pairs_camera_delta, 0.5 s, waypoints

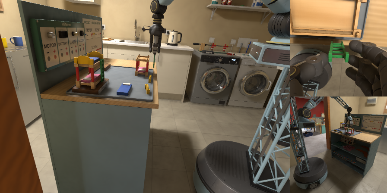R 71 -337 1151, -6 89 44, 5 -44 90, 35, tips 0 -31 176, 30 27 178, 0 28 178, -30 26 178. Base. Camera 1139, 8 -91 -40

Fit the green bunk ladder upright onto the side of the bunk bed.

position x=-26 y=-1 z=+2 rotation rx=+0.0 ry=-0.2 rz=+0.5 grip=-15 thumb thumb_x=+0 thumb_y=+2 thumb_z=+0 index index_x=+0 index_y=+0 index_z=+0 middle middle_x=+0 middle_y=-3 middle_z=-1 ring ring_x=+0 ring_y=+0 ring_z=+0 | base forward=+0 left=+0 turn_left=+0.0
